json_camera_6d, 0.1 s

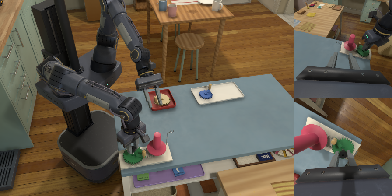R -58 205 1043, 1 74 67, -72 47 -51, 25. L 35 25 1092, 29 95 -13, -93 25 -26, 35. Base. Camera 1786, -1 -74 -68
{"right": {"position": [-0.058, 0.205, 1.043], "rotation": [0.689, 0.482, -0.541, -0.725, 0.467, -0.507], "gripper": 0.025}, "left": {"position": [0.035, 0.025, 1.092], "rotation": [0.215, -0.197, -0.957, -0.934, 0.247, -0.260], "gripper": 0.035}, "base": [0.000, 0.000, 0.000]}

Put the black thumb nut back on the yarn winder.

{"right": {"position": [-0.057, 0.207, 1.044], "rotation": [0.689, 0.482, -0.541, -0.725, 0.467, -0.507], "gripper": 0.000}, "left": {"position": [0.035, 0.025, 1.092], "rotation": [0.215, -0.197, -0.957, -0.933, 0.247, -0.260], "gripper": 0.035}, "base": [0.000, 0.000, 0.000]}
